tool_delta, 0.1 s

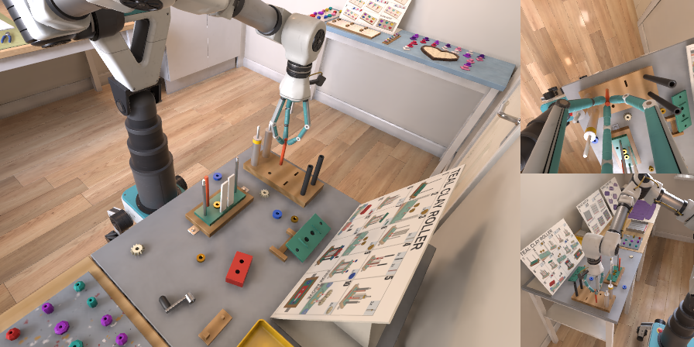R 124 518 689, 1 100 0, 1 0 -100, 9, tips 0 -10 200, 10 6 200, -10 5 200. Base. Camera 637, 7 69 72, 100 -10 0

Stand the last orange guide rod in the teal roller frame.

R500500500500500500491t500503499i498499499m502499499 B500500500
